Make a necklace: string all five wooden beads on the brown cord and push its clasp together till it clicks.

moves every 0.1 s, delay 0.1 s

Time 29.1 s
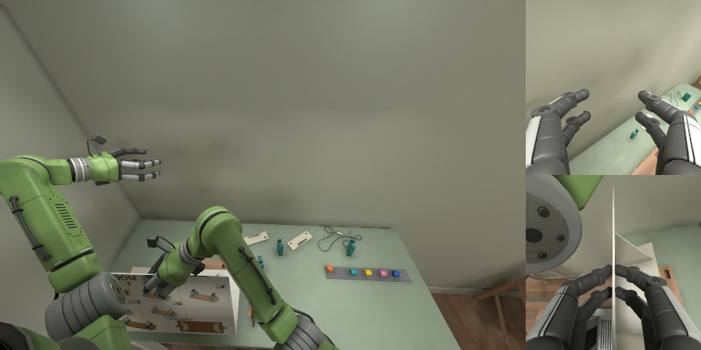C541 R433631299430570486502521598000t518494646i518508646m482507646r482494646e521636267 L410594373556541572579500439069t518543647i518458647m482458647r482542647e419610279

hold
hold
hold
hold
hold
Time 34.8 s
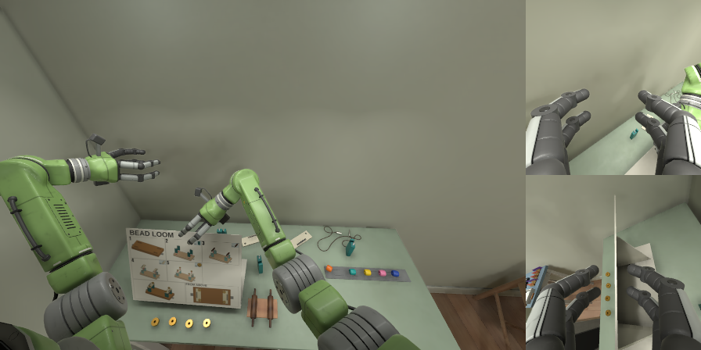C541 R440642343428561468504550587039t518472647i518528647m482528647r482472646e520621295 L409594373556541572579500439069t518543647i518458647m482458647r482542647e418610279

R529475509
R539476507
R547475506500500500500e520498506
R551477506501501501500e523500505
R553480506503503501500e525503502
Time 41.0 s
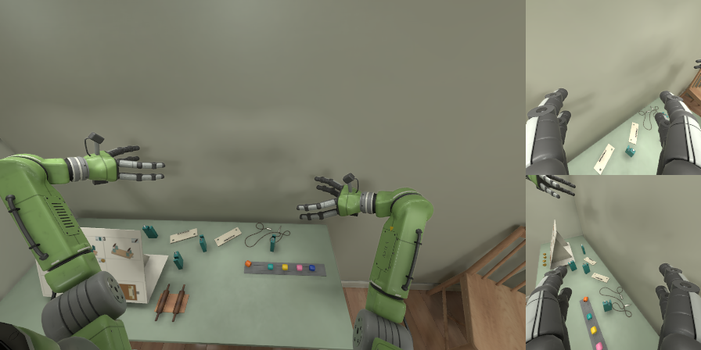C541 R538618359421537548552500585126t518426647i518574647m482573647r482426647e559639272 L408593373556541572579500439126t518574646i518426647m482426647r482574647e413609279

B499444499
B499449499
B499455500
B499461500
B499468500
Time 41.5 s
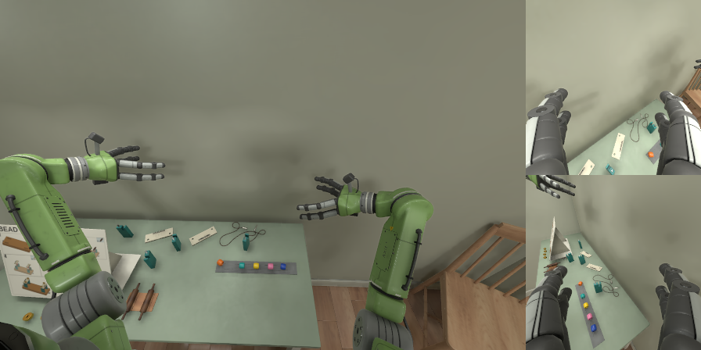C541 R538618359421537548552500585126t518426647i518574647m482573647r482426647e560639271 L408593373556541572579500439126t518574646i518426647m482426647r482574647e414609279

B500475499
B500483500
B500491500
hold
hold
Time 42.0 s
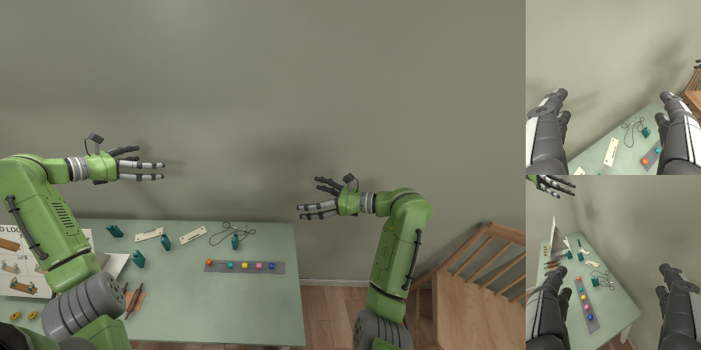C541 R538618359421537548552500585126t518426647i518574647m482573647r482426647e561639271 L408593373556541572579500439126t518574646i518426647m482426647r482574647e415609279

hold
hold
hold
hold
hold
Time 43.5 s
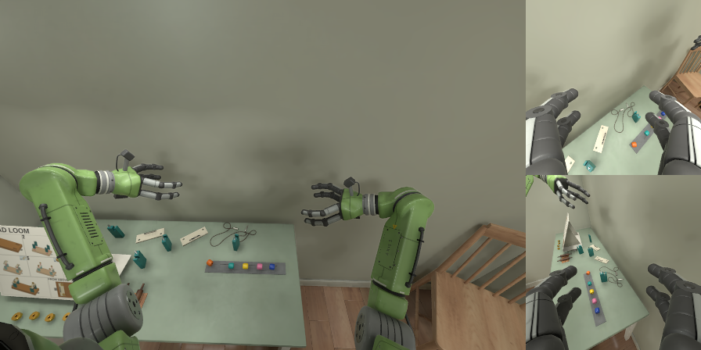C541 R539621355416540536540502592098t518442646i518556646m482557647r482443647e564638273 L423609366557555561573500431099t518558647i518443647m482443647r482557647e425614275

R502498487500491499500t500506500i500489499m500488499r500512499 L531527475491508509500t500494500i500511500m500511500r500489500
R502497487500491499500t500507500i500495500m500495500 L528525474492508509500t500493500i500509498m500509498r500491498
R502496488501492500500t500508500i500496499m500495499 L524521474492507508500t500492500i500504500m500504500r500496500
R502497491501494500500t500509499r500502499 L518515480494505506500t500492499i500503498m500503498r500497498
R502498494t500499500i500494499m500493499r500506499 L511509487496504504500t500499500i500507499m500507499r500493499
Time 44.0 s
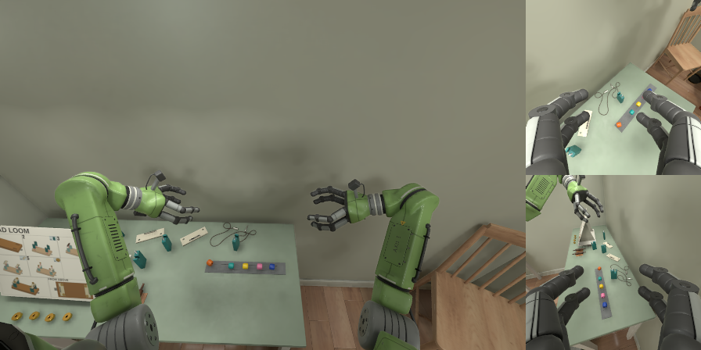C541 R539620348412540524526500597077t518451647i518544646m482545646r482456646e566636275 L438623353553572545564500423077t518548647i518456646m482456646r482544646e436617267

R500498497500498500500t500503501i500488499m500487499r500512499 L505505493t500487499i500525495m500526495r500474495
Rt500501501i500501500m500500499r500499500 L501501497499501501500t500499500i500499500m500499500r500501500
Rt500505500i500498500m500498500r500502500 Lt500492499i500505499m500506499r500494499
R500500499t500509499i500493499m500493499r500507499 Lt500503499i500486502m500486502r500514502
Rt500501500i500502500m500503500r500498500
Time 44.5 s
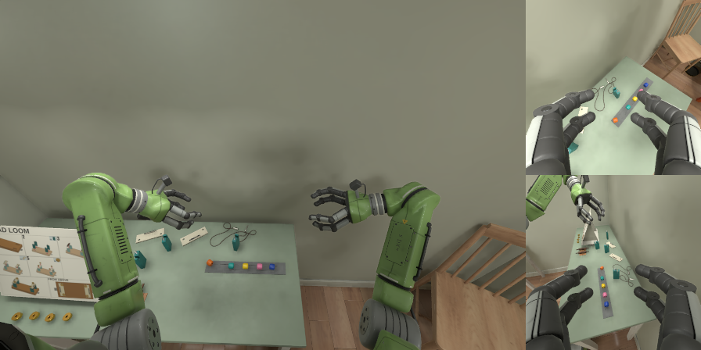C541 R540620347411540521524500597067t518456647i518539645m482539645r482461645e567635275 L440625350552574542562500422059t518540646i518465645m482466645r482534645e438617265

Rt500500498i500505500m500506500r500495500
R500500498t500497499 L500501499m500496500r500504500
R500504499e500506501 L500505499e499508502
R500511499e500512501 L500511499e499514502
R500516499e500518501 L500516499e499518502
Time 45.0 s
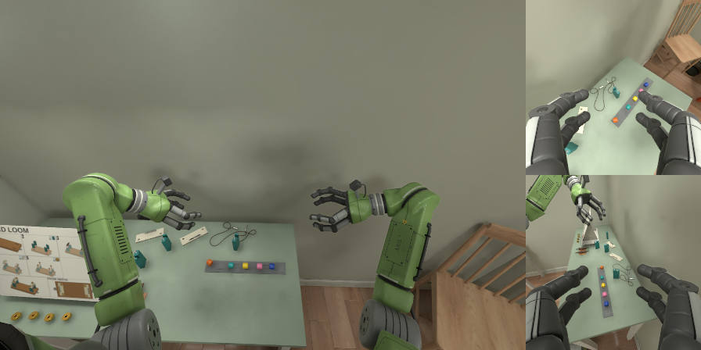C541 R540620348411540522524500597069t518457645i518542645m482543645r482458645e566634275 L440625351552574542562500422070t518543645i518457646m482457646r482543646e438617266

R500521499e500522501 L500521499e499521501
R500526499e500525500 L500526499e500525500
R500529499e499526498 L500529499e500527500
R500527499e499525499 L500527498e500526500
R500523499e500524500 L500523498e500524501
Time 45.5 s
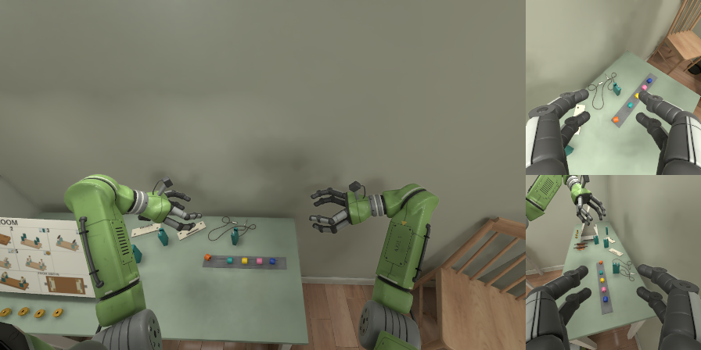C541 R540621347411540521524500597069t518457645i518542645m482543645r482458645e566634275 L440626351552574542562500421070t518543645i518457646m482457646r482543646e438617265

R500522499e500523500 L500523499e499523501
R500522498e500523500 L500522499e499523501
R500521498e500523500 L500521499e499522501
R500520499e500522501 L499520499e499522501
R500522499e500522501 L500522499e500522501
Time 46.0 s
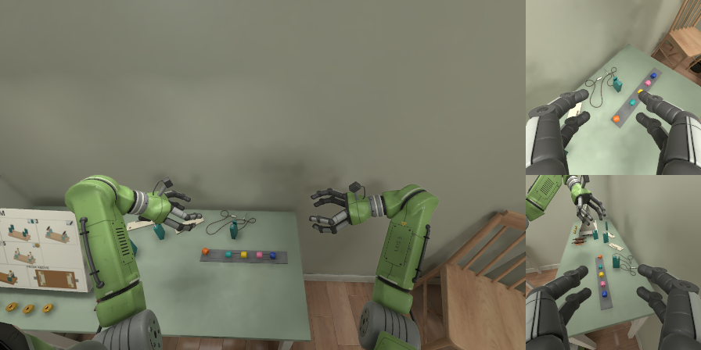C541 R540621347411540522524500597069t518457645i518542645m482543645r482458645e566635275 L440626351552574542562500421070t518543645i518457646m482457646r482543646e438618265

R500521499e500522501 L500521499e500522501
R500522499e500522500 L500522499e500522501
R500520499e500521501 L500520499e500521501
R500520499e500521501 L500521498e500521501
R500520499e500521501 L500520498e500521501
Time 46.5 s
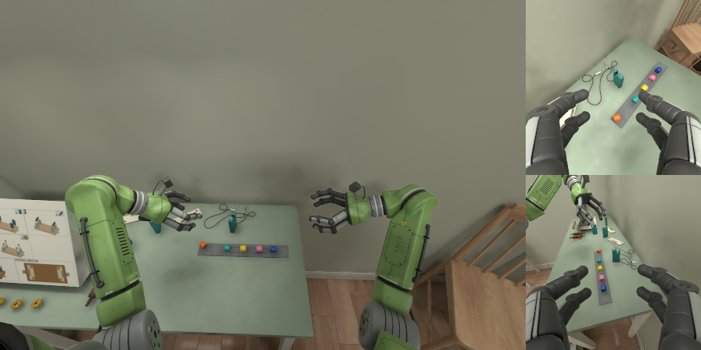C541 R540621347411540521524500597069t518457645i518542645m482543645r482458645e566635275 L440626351552574542562500422070t518543645i518457646m482457646r482543646e438618265

R500517499e500520502 L500517499e499519502
R500511499e501516503 L500511499e499515503
R500505499 L500505499
hold
hold
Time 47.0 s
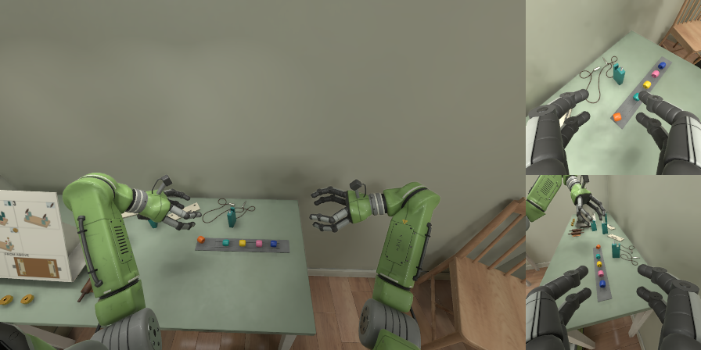C541 R540620347411540521524500597069t518457645i518542645m482543645r482458645e567635275 L440625350552574542562500422070t518543645i518457646m482457646r482543646e437618266

hold
hold
R495503503499503499500t500501498i500499498m500499498r500501498
R489506507497507498500t500505493i500494491m500493491r500506491
R481511512495511497500t500510488i500488486m500488486r500512486
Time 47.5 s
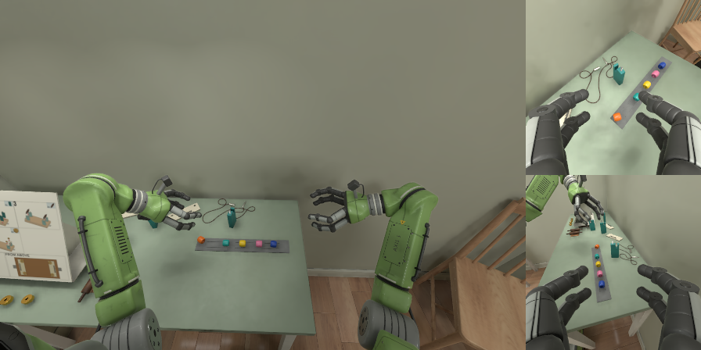C541 R538621349412542524526501596068t518458644i518542644m482542644r482459644e566636275 L440625350552574542562500422070t518543645i518457646m482457646r482543646e437618266

R475514516494514497500t500512487i500489488m500488488r500511488
R472515519494516497500t500509491i500490493m500490493r500510493
R472515520493517496500t500505496i500491498m500490498r500509498
R472516520493517496500t500502499i500489499m500489499r500512499
R472516519493517496500t500503500i500488500m500488500r500511500
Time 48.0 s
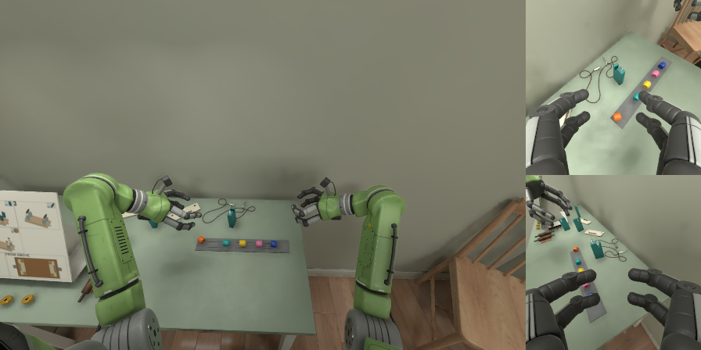C541 R525629359424551540551510585038t518472631i518525631m482525631r482475631e558640272 L440625350552574542562500422070t518543645i518457646m482457646r482543646e438618266

R472515519493517496500t500505500i500495500m500495500r500505500
R472515520493518496500t500506500i500495500m500495500r500504500
R472515520493518497500t500506500
R471515520493517497500t500505500
R471515520493517496500t500505500m500499500
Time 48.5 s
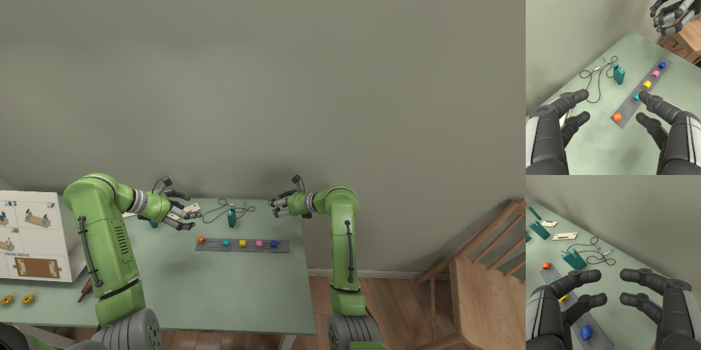C541 R511638371442562553575516564021t518479631i518516631m482516631r482484630e549641272 L440625350552574542562500422070t518543645i518457646m482457646r482543646e438618266

R471516520493517496500t500505500r500501500
R471516520493517496500t500501499i500497499m500497499r500503499
R471516520493517496500t500503498i500493497m500493497r500507497
R472515520493517496500t500501500i500499500m500499500r500501500
R472515521493517497500t500502501i500502501m500502501r500498501
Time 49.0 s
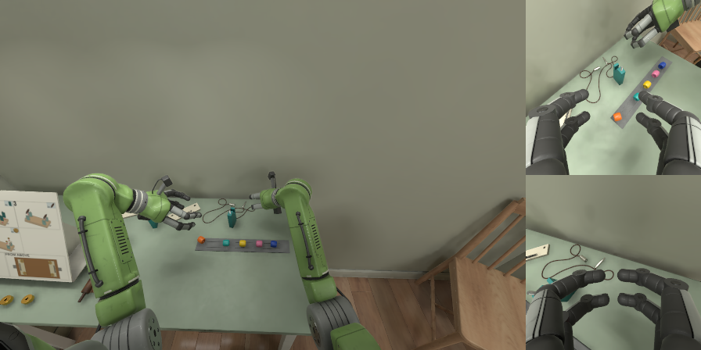C541 R496647382464573558592517536012t518484630i518512629m482512629r482488629e539638279 L440625350552574542562500422070t518543645i518457646m482457646r482543646e438618266

R472515521493517497500
R473515520493516497500
R475513517494515497500
R478511515494513497500m500501500
R484508511496510498500
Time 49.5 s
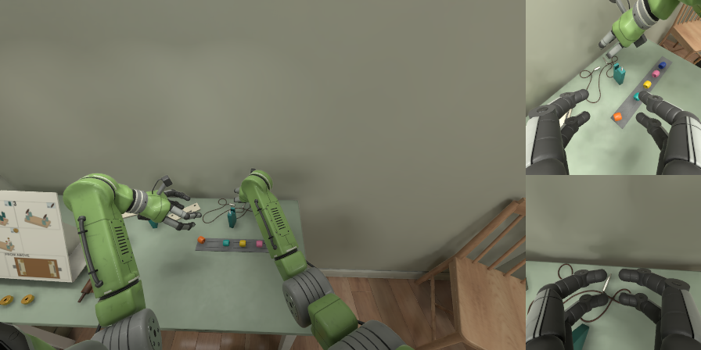C541 R483655393485582556599514507014t518485631i518515631m482515631r482485630e526628290 L440625350552574542562500422070t518543645i518457646m482457646r482543646e438618265

R490505507497507499500
R496503502
R500499500500501500500
hold
hold
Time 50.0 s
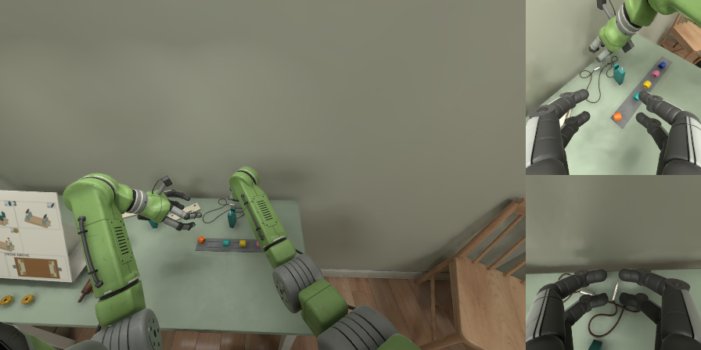C541 R479657396491584553599512498014t518485631i518515631m482515631r482485630e520621295 L440625350552574542562500422070t518543645i518457646m482457646r482543646e438618265

R500505500
R500511500
R500513500
R501511500
R501510500
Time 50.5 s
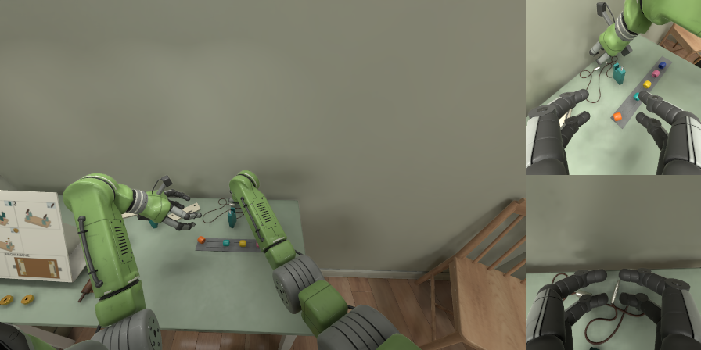C541 R479662396491584553599512498014t518485631i518515631m482515631r482485630e520622295 L440625350552574542562500422070t518543645i518457646m482457646r482543646e438618265

R501509499
R501506499
R501504499
hold
hold
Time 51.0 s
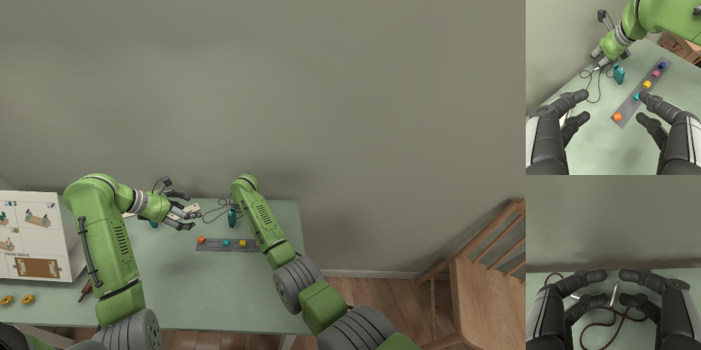C541 R479665397491584554599512498014t518485631i518515631m482515630r482485630e520622295 L440625350552574542562500422070t518543645i518457646m482457646r482543646e438618266

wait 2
Rt500503500i500497500m500499501r500503500
R500501498t500505500i500495500m500496501r500505500
Rt500505500i500495500
Rt500504500i500495500m500496501r500505500
R501501499t500504500i500495500m500496501r500505500
Rt500504500i500495500m500496501r500505500
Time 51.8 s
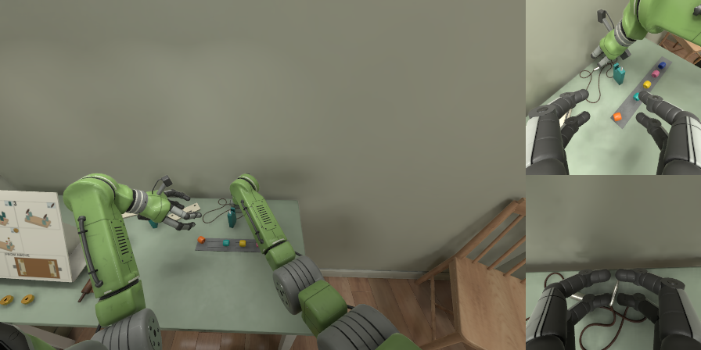C541 R479665396491584553599512498004t518490631i518510631m482511630r482489631e520622295 L440625350552574542562500422070t518543645i518457646m482457646r482543646e438618266

Rt500504500i500495500m500496501r500502500
Rt500504500i500495500m500501500r500500499
Rt500505499i500494499r500500499
Rt500505499i500494499
Rt500506498
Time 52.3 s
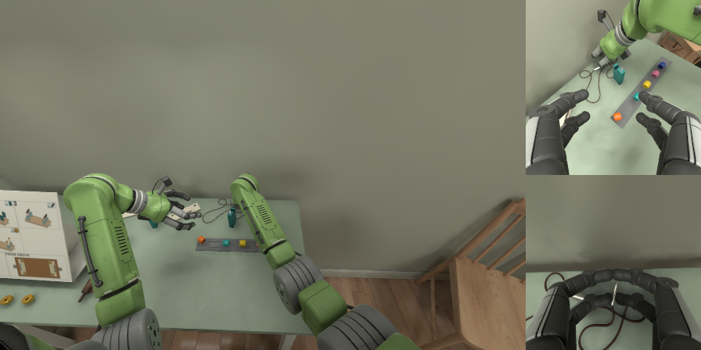C541 R479665396491584553599512498000t518494632i518506632m482510630r482491631e520622295 L440625350552574542562500422070t518543645i518457646m482457646r482543646e438618266

Rt500503497i500494496m500497499r500504498
Rt500505496i500491494m500494498r500507497
Rm500493498
R502497499t500506496i500490494m500493498r500507497
R503493499500499500500t500506495m500492496r500508496
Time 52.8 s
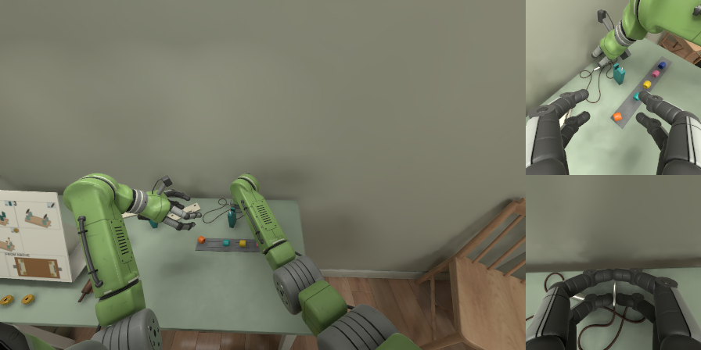C541 R479665396491584553599512498000t518494632i518506632m482510630r482492630e520622295 L440625350552574542562500422070t518543645i518457646m482457646r482543646e438618266

R507491498500497500500t500507495i500489493m500492495r500508495
R512493496500496500500m500491495r500509495
R519496494500494500500
R523498493500491500500i500489493e516515493
R524500488500488500500t500505497i500491495m500494497r500506497
